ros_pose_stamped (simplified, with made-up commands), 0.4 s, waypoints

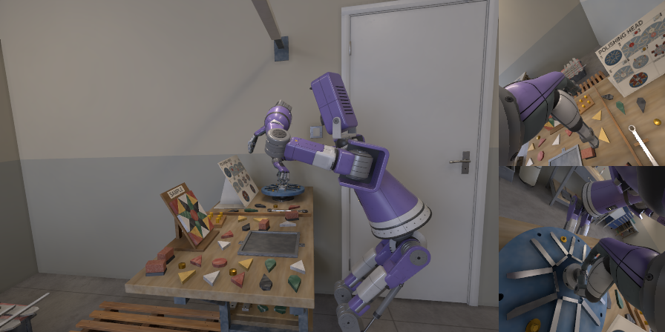R 429 -438 93, 14 15 -98, -72 69 0, 5, tips 18 32 106, 18 60 108, 6 45 63, -10 43 56. L 479 -79 343, 0 0 -100, -100 0 0, 96, tips 15 12 123, 21 -106 124, 4 -106 125, -13 -107 122. Base. Camera 228 1347 480, 22 -96 -15, -98 -21 -5
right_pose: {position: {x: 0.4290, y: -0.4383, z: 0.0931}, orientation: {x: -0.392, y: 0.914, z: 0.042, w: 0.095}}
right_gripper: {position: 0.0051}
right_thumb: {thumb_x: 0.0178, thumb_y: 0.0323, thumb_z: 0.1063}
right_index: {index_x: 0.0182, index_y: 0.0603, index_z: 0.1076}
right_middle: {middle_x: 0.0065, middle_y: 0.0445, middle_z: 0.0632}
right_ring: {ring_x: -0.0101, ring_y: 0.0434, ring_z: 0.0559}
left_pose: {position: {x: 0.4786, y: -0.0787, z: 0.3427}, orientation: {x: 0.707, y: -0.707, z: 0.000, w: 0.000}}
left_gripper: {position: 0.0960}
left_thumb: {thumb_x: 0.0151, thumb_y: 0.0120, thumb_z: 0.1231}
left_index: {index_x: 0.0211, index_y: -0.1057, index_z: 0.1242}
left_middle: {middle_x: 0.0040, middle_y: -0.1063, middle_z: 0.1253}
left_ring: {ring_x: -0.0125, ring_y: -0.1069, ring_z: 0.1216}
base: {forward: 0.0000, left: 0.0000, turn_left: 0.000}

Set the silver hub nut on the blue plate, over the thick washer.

right_pose: {position: {x: 0.4282, y: -0.4391, z: 0.0929}, orientation: {x: -0.394, y: 0.919, z: -0.002, w: -0.001}}
right_gripper: {position: 0.0000}
right_thumb: {thumb_x: 0.0175, thumb_y: 0.0354, thumb_z: 0.1044}
right_index: {index_x: 0.0192, index_y: 0.0545, index_z: 0.1048}
base: {forward: 0.0001, left: 0.0001, turn_left: 0.000}
